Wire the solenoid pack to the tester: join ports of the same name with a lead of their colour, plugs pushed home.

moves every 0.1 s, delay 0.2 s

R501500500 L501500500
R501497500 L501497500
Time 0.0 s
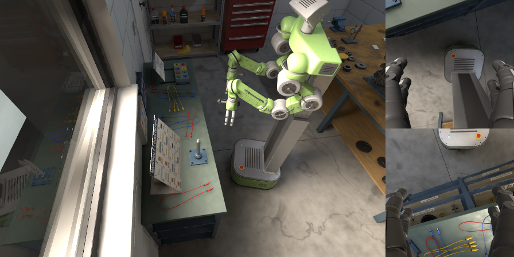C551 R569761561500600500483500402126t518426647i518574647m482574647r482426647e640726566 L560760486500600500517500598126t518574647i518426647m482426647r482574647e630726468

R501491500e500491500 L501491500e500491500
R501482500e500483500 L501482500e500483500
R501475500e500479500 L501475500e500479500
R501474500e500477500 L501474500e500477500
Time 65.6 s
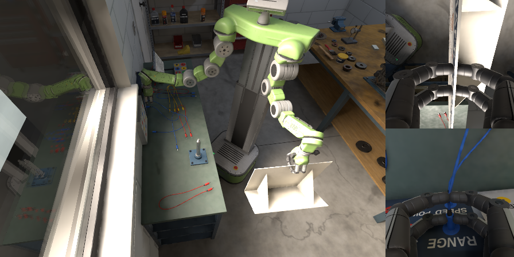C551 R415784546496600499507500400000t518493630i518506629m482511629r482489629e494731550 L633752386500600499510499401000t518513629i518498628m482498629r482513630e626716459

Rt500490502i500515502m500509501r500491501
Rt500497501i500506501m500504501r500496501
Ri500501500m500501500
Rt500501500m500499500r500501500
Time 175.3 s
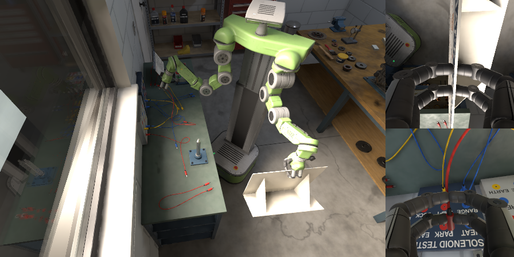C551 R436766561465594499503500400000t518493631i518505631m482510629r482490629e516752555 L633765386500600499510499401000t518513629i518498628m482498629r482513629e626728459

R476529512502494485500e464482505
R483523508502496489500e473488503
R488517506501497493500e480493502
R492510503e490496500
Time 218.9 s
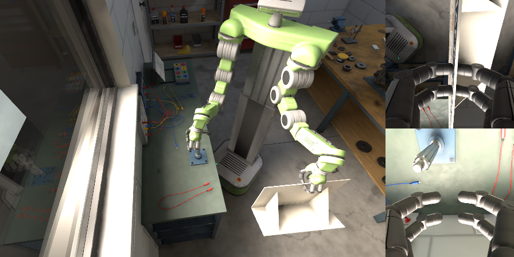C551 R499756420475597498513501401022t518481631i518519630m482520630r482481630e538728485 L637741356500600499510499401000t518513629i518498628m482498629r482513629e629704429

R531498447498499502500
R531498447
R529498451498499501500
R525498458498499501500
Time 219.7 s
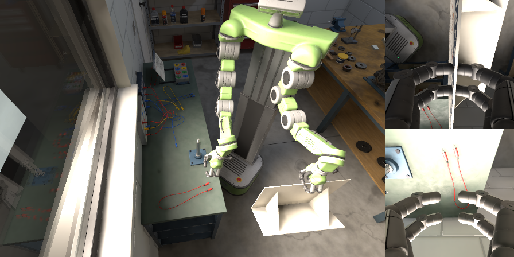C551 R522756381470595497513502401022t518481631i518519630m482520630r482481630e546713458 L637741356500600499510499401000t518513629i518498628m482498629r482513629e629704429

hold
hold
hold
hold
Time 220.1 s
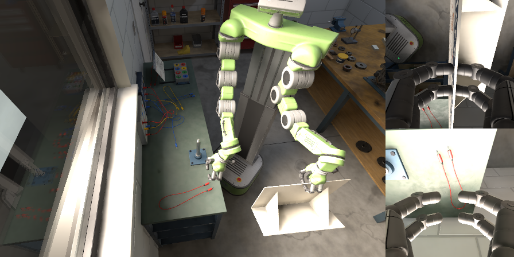C551 R523756379470595497514501401022t518481631i518519630m482520630r482481630e546712457 L637741356500600499510499401000t518513629i518498628m482498629r482513629e629704429

hold
R499499503
R498499503
hold
hold
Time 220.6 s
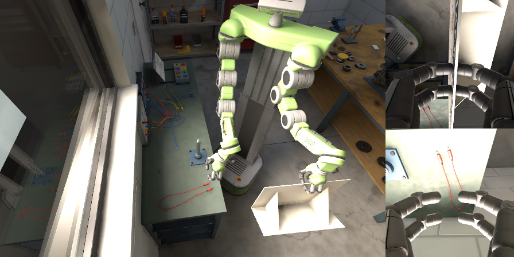C551 R522756379470595496514501401022t518481631i518519630m482520630r482481630e546712458 L637741356500600499510499401000t518513629i518498628m482498629r482513629e629704429

hold
B497498500
B490491501
B482483501
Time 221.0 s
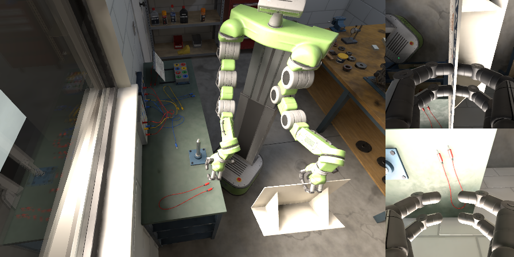C551 R522756379470595496514501401022t518481631i518519630m482520630r482481630e546712458 L637741356500600499510499401000t518513629i518498628m482498629r482513629e629704430

B481481501
B487488500
hold
hold
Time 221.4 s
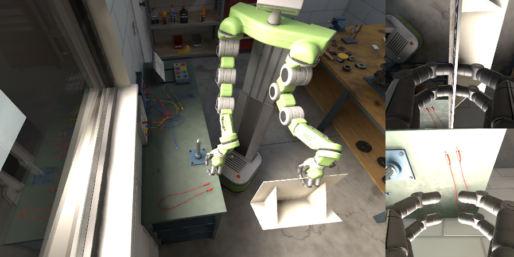C551 R522755390470595496514500401022t518481631i518519630m482520630r482481630e546713467 L636740367500600499510499401000t518513629i518498628m482498629r482513629e629704439

hold
hold
hold
hold
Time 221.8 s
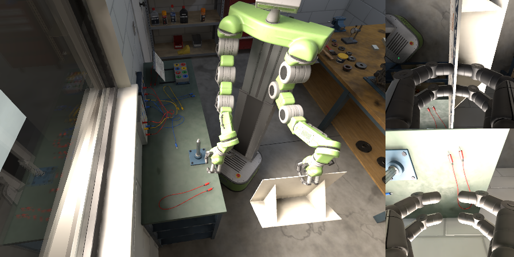C551 R522757387470595497514501401022t518481631i518519630m482520630r482481630e546712466 L637742364500600500510500401000t518513629i518498628m482498629r482513629e629704438

hold
hold
hold
hold
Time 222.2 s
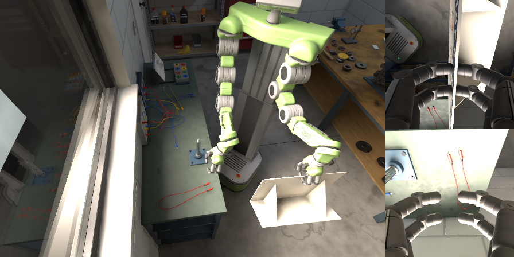C551 R522755389470595496514500401022t518481631i518519630m482520630r482481630e546712467 L637740367500600499510499401000t518513629i518498628m482498628r482513629e629704439

R500501499 L500501499
R500504502e500505500 L500503502e500505500
R499510504e500512500 L500508504e500511500
R499517504e500518499 L500515504e500518499
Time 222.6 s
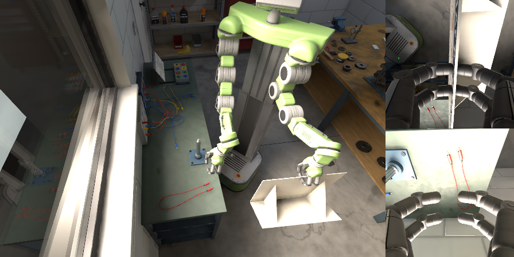C551 R522757388470595496514501401022t518481631i518519630m482520630r482481630e546713467 L637742365500600500510500401000t518513629i518498628m482498628r482513629e629705439

R500523503e500521499 L499522503e500524498
R500527501e500522499 L499527501e500527498
R500525500e500522499 L500524500e500525498
R500523501e500522499 L500522501e500523499
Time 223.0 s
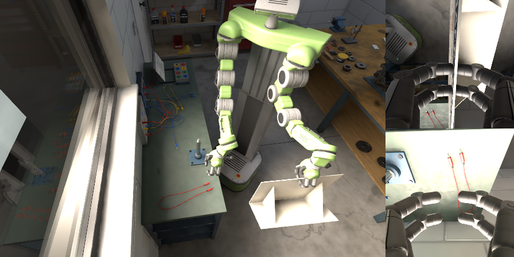C551 R522766389470595496514501401022t518481631i518519630m482520630r482481630e546722467 L636751366500600499510499401000t518513629i518498628m482498628r482513629e629714439

R500521502e500522500 L500520502e500522499
R500520503e500522499 L500519503e500522499
R500520502e500522499 L500520502e500523498
R500522502e500522499 L500521502e500524498
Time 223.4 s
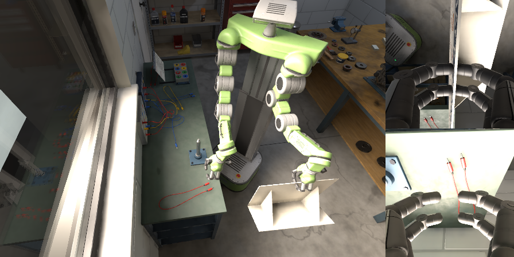C551 R522777389470595496514501401022t518481631i518519630m482520630r482481630e546731467 L637762366500600499510499401000t518513629i518498628m482498628r482513629e629723439

R500523501e500522499 L500522501e500524498
R500523501e500522499 L500521501e500523499
R500521502e500522499 L500520502e500522499
R500517502e500521499 L500516502e500519498
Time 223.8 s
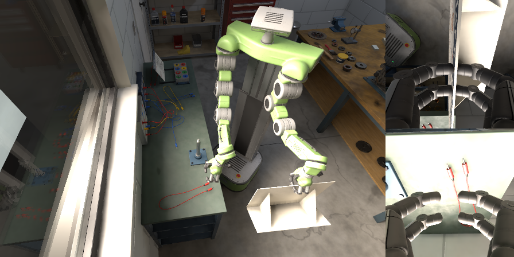C551 R522786388470595496514501401022t518481631i518519630m482520630r482481630e546741467 L637771366500600499510499401000t518513629i518498628m482498628r482513629e629733439

R499510502e500515498 L500509502e500513498
hold
hold
hold
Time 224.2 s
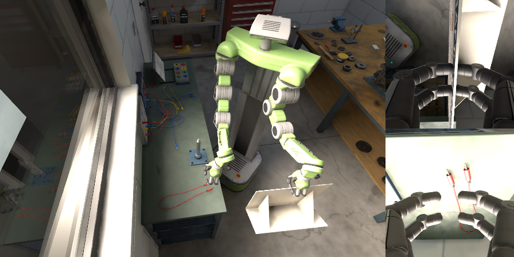C551 R522790388470595496514501401022t518481631i518519630m482520630r482481630e546747467 L637775366500600499510499401000t518513629i518498628m482498628r482513629e629738439

hold
hold
R500500502500496500500
R500500502500490499500
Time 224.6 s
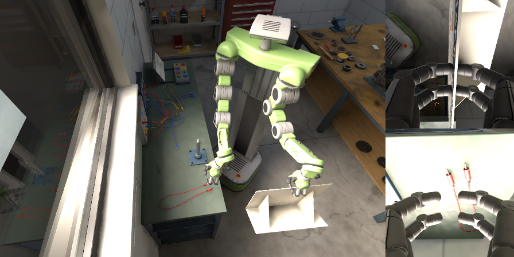C551 R522790389470595496514501401022t518481631i518519630m482520630r482481630e546747467 L637775366500600499510499401000t518513629i518498628m482498628r482513629e629738439

R500500502500482498500
R499499502500474498500
R499500503501465497500
R499500503502459497500
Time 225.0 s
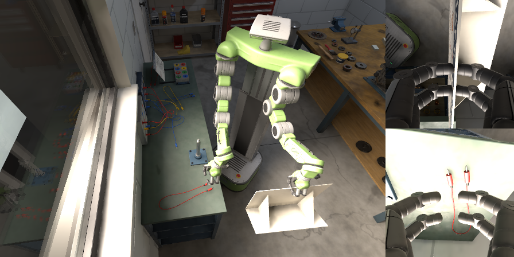C551 R522791388473596490537500407022t518481631i518519630m482520630r482481630e545750470 L637775366500600499510499401000t518513629i518498628m482498628r482513629e629738439

R498500503503456497500
R498500502503455497500
R498499501503455498500 L500499501
R499500502504454498500
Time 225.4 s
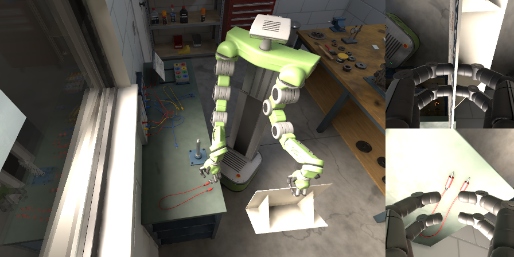C551 R522791389489597481588500452022t518481631i518519630m482520630r482481630e541753474 L637775366500600499510499401000t518513629i518498628m482498628r482513629e629738439

R499500501504454499500
R498500501504455500500
R499500501504455500500
R499499501504454501500
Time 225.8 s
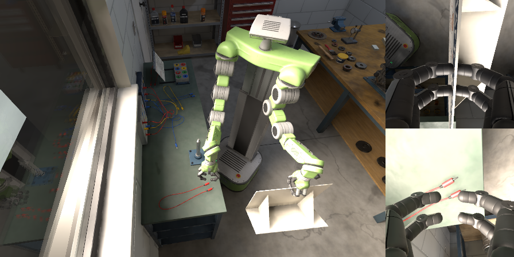C551 R522792389502599484599500514022t518481631i518519630m482520630r482481630e537750472 L637776366500600499510499401000t518513629i518498628m482498628r482513629e629739439

R499499501503454501500
R499500501503455502500
R500500501503455503500
R500499501502454504500
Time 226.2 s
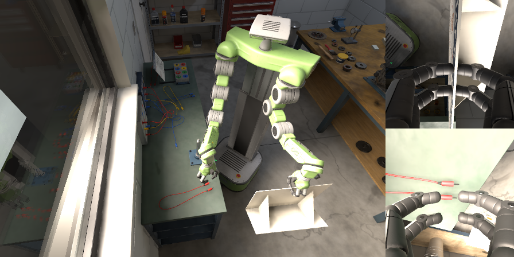C551 R522792389508599491576500565022t518481631i518519630m482520630r482481630e535744468 L637776366500600499510499401000t518513629i518498628m482498628r482513629e629739439

R500499501501454504500
R500500502501455504500
R500500502501455504500
R500500502500456504500
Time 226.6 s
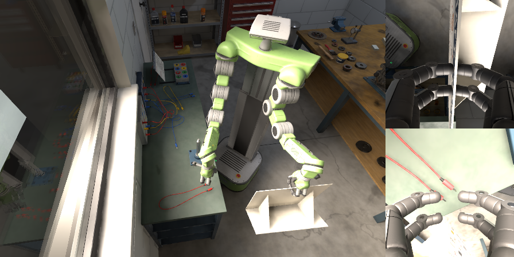C551 R522792389506600499521500598022t518481631i518519630m482520630r482481630e535739465 L637776366500600499510499401000t518513629i518498628m482498628r482513629e629739439

R500499501499461503500
R500500502499468503500
R500499502499477502500
R500500502500485501500
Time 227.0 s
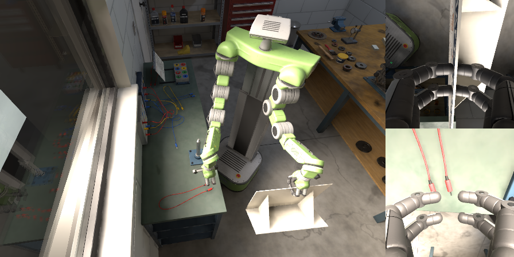C551 R521792389501600500462500593022t518481631i518519630m482520630r482481630e536737464 L637776366500600499510499401000t518513629i518498628m482498628r482513629e629739439

hold
R500499502
R500498502499500500500
hold
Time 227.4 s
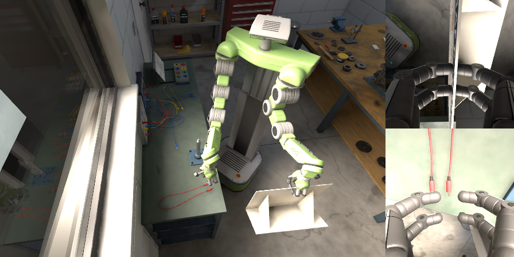C551 R521792389500600501454499589022t518481631i518519630m482520630r482481630e536737464 L637776366500600499510499401000t518513629i518498628m482498628r482513629e629739439

hold
hold
hold
R500500502
R501500503
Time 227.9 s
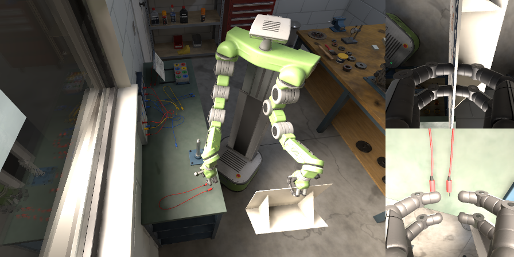C551 R521792389500600500454500589022t518481631i518519630m482520630r482481630e536737464 L637776366500600499510499401000t518513629i518498628m482498628r482513629e629739439

hold
R500499502
hold
hold
R497504501
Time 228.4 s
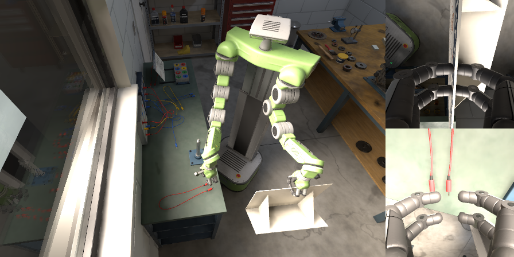C551 R522792389500600500454500589022t518481631i518519630m482520630r482481630e537738465 L637776366500600499510499401000t518513629i518498628m482498628r482513629e629739439

R494510499500501500500
R490520497
R487526494500502500500
R486529496
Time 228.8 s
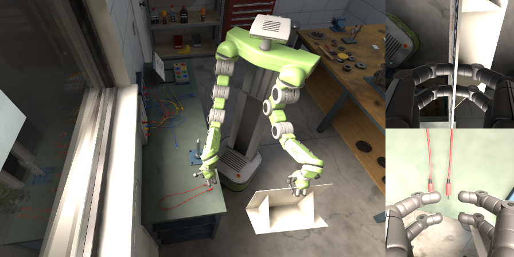C551 R519797388500600500455500589022t518481631i518519630m482520630r482481630e535737463 L637776366500600499510499401000t518513629i518498628m482498628r482513629e629739439

R489527497499501501500
R493523500
R496517502
R498511505499501500500
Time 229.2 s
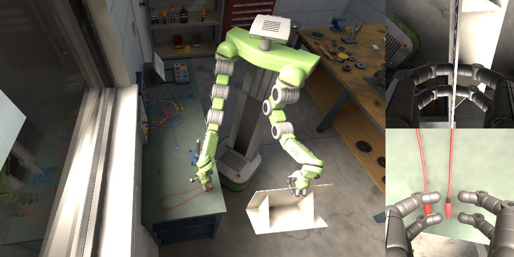C551 R515808386500600501456499590022t518481631i518519630m482520630r482481630e533735460 L637776366500600499510499401000t518513629i518498628m482498628r482513629e629739439

R498507507
R497505507
R497504507
R498503505
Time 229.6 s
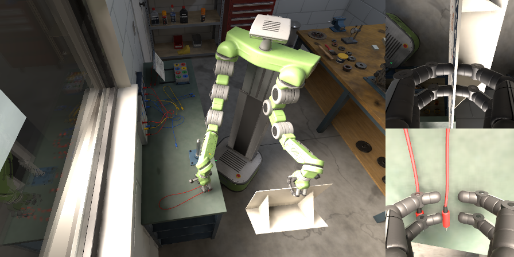C551 R514812388500600500457500590022t518481631i518519630m482520630r482481630e533738462 L637776366500600499510499401000t518513629i518498628m482498628r482513629e629739439

R499502504
R500502503
hold
Rm500500501
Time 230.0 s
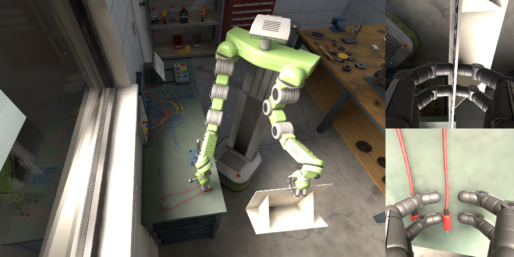C551 R513813388500600500457500590022t518481630i518519630m482520630r482481630e532739463 L637776366500600499510499401000t518513629i518498628m482498628r482513629e629739439

hold
Rt500502501i500498501m500498501r500502501
Rt500504501i500496501m500496501r500504501
Rt500504500i500495500m500495500r500505500
Rt500504500i500495500m500495500r500505500
Rt500503500i500495500m500495500r500505500
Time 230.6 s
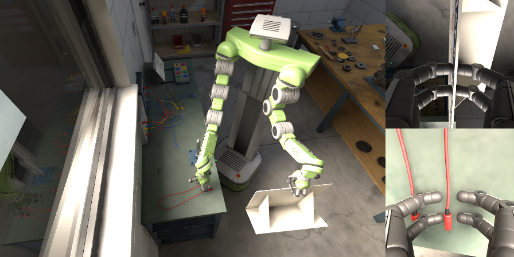C551 R513813388500600500457500590015t518485631i518516631m482516630r482484630e532739463 L637776366500600499510499401000t518513629i518498628m482498628r482513629e629739439

Rt500503500i500495500m500496500r500504500
Rt500503500i500495500m500500501r500500501
Rt500503500i500495500m500501500r500499500
Rt500504500i500495500
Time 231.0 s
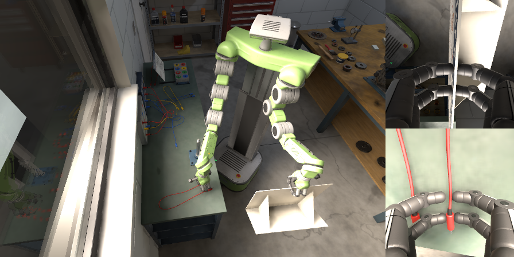C551 R513813388500600500457500590005t518489630i518510630m482513630r482487630e532739463 L637776366500600499510499401000t518513629i518498628m482498628r482513629e629739439

Rt500504500i500495500
Rt500504500i500495500
Rt500504500i500495500
Rt500503497i500493496m500494497r500506497
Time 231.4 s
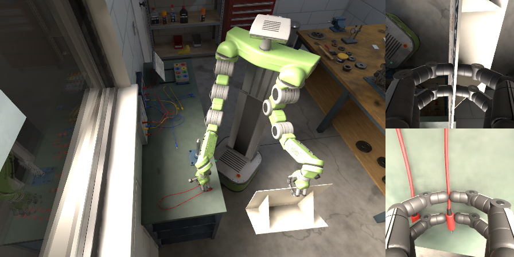C551 R513813388499600500457500590000t518491631i518507631m482514630r482486630e533739463 L637776366500600499510499401000t518513629i518498628m482498628r482513629e629739439

Rt500512490i500481485m500481488r500519488
Rt500520483i500471474m500472478r500529478
Rt500521483i500469472m500471477r500530476
hold
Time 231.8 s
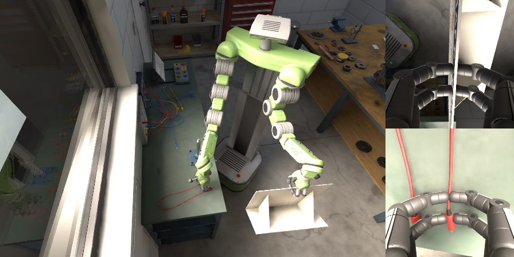C551 R513813388499600500457500590000t518493629i518506629m482511628r482489628e533739463 L637776366500600499510499401000t518513629i518498628m482498628r482513629e629739439

hold
hold
hold
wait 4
R501498502
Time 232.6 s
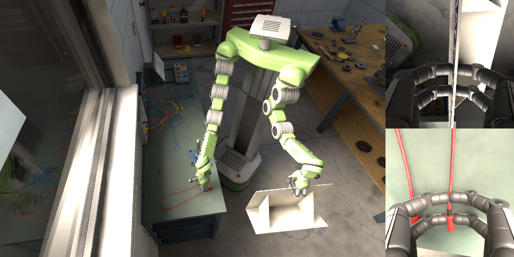C551 R513813388499600500457500590000t518493629i518506629m482511628r482490628e533739463 L637776366500600499510499401000t518513629i518498628m482498628r482513629e629739439

R501494502
R500487502500502498500
R499480501501505497500
R498471501502510494500
R498463500503516490500
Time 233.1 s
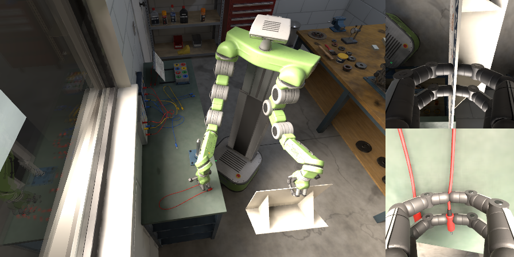C551 R513809388502600501460500592000t518493629i518506629m482511628r482490628e532738463 L637776366500600499510499401000t518513629i518498628m482498629r482513629e629739439

R498454500504522486500
R497448500504527483500
R496444500502530480500
R496441500499532478500
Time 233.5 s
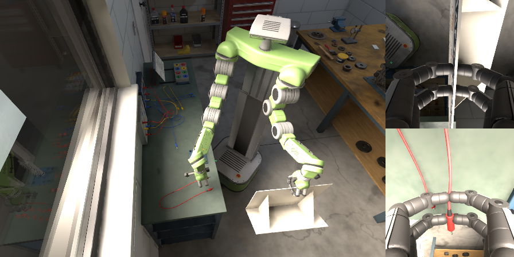C551 R513789387523597501493500600000t518493629i518506629m482511628r482490628e526729460 L637776366500600499510499401000t518513629i518498628m482498628r482513629e629739439

R497439501497530479500
R497437501496526481500
R498436501496521484500 L500498502
R498436500496517487500
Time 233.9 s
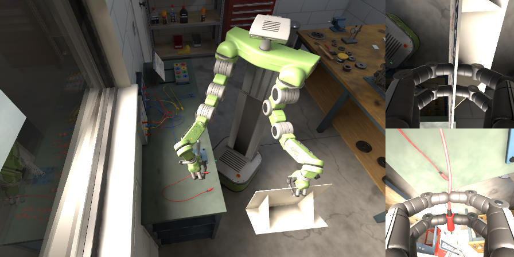C551 R512767386544589485530501596000t518493629i518506629m482511628r482490628e518727464 L637776366500600499510499401000t518513629i518498628m482498628r482513629e629739439

R499435500496513490500
R499434500496510491500
R498433500496509492500
R498433501495509492500
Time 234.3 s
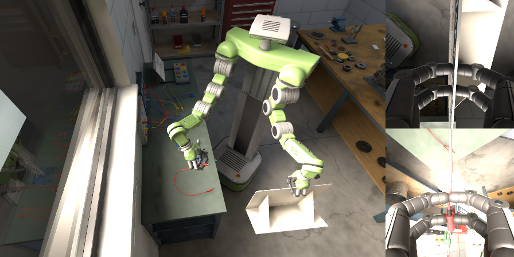C551 R512740385552580470549501587000t518493629i518506629m482511628r482490628e513722466 L637776366500600499510499401000t518513629i518498628m482498628r482513629e629739439

R499433501495510493500
R499434501495512493500
R500441502496514494500
R500448502496515495500
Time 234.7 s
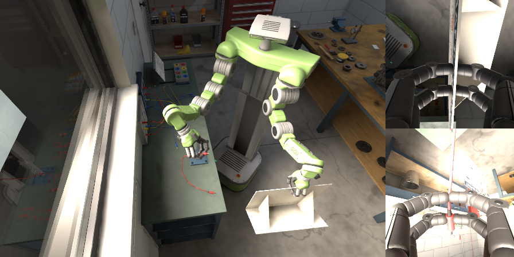C551 R511713384554572457561501579000t518493629i518506629m482511628r482490628e510712465 L637776366500600499510499401000t518513629i518498628m482498628r482513629e629739439

R500452502496515496500
R500454502496515497500
R500457503496515497500 Lt500489493i500516487m500516486
R501456503496516497500
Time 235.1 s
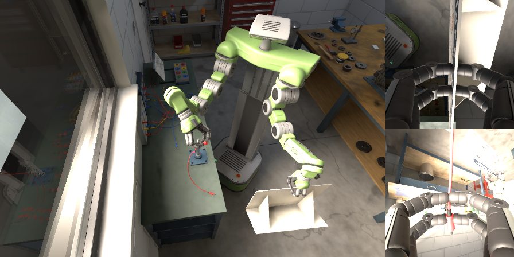C551 R511693383547567443577500564000t518493629i518506629m482511628r482490628e507710462 L637776366500600499510499401000t518513629i518498628m482498628r482513629e629739439

R501447503495520497500
R501438503494524497500
R502434503493527498500
R502434503493527498500e515465485
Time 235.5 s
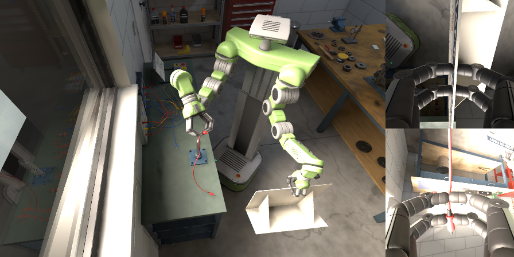C551 R511671383532561427592500540000t518493629i518506629m482511628r482490628e508701459 L637776366500600499510499401000t518513629i518498628m482498629r482513629e629739439

R500438505493525499500e517464486
R498444508494522499500
R493455513495519500500
R488463519496515500500
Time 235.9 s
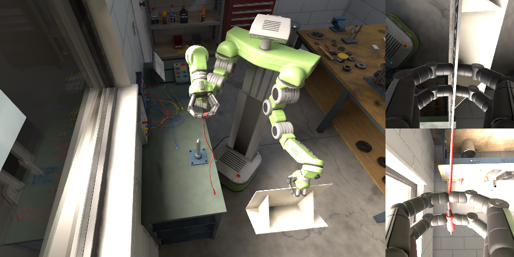C551 R510646384505554416600500506000t518493629i518506629m482511628r482490628e515687455 L637776366500600499510499401000t518513629i518498628m482498629r482513629e629739439

R484474524497510500500
R481483527498507500500
R478492532499504501500
R476497536
